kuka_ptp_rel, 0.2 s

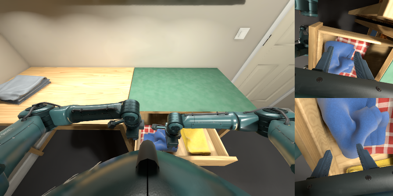R joints 62 37 -99 113 61 -76 -8, 326 -116 744, -4 0 -100, 100 -1 -4, 55. L joints 61 28 -85 119 59 -95 -2, 342 60 835, 9 1 -100, 100 -1 9, 45. Torso joints 386. Base. Head 0 45. Camera 111 0 1316, 71 0 -71, 0 -100 0

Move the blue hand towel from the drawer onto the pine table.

R: PTP_REL {A1 -0.46, A2 -1.71, A3 0.07, A4 -1.47, A5 0.13, A6 -0.06, A7 0.23}
L: PTP_REL {A1 1.35, A2 2.93, A3 1.43, A4 0.98, A5 1.16, A6 0.09, A7 -2.20}
